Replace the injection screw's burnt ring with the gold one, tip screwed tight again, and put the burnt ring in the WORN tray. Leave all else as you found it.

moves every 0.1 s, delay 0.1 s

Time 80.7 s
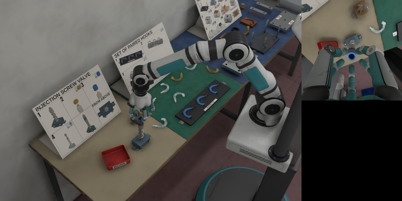C546 R485827539499600500585501447043t500470646i528491647m517524646r483524646l472491646e581722535

R501514499
R502506500
hold
hold
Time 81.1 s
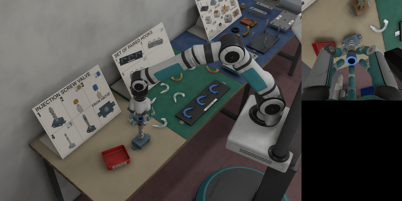C546 R486833538500600500585500447043t500470646i528491647m517524646r483524646l472491646e577725535

hold
Rt500503500i496501500m498497500r501498501l502501500
Rt500506500i493502500m496494500r503496501l506502500
Rt500509500i493502500m495492500r505493500l509503500
Rt500505500i495502500m497496500r503496500l504501500
Rt500505500i495502500m497496500r504495500l504501500
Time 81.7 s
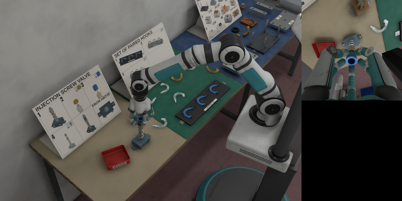C546 R485833538500600500585500447031t500477646i523493647m514519647r486519647l478493647e577725535

Rt500501499i497501498m498498499r502498499l502501499
Rt500504498i493502497m496494497r504495497l507502497
Rt500505497i493502496m496494496r504494496l507502496
R501494501i493502496m496494496r504494496l507502496
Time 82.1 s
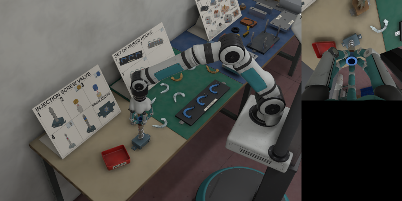C546 R485833538500600500585500447027t500479646i520494646m512517646r487517647l479493646e577725535

R500486501500500501500i493502496
R494481505500501505500
R484481511500503510500t500505498r504494497l507503497
R476489516500504515500t500506497i492502496m495493496r505493496l508503496
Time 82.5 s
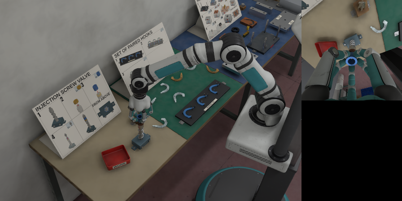C546 R484829539497600500585502447025t500479646i520494646m512516646r488517646l480493645e579723535

R474500517501504517500t500507496i490503495r505492495l510503495
R476512516501504518500m494492495r506492495
R479521514501504519500t500507497
R482531513501504516500
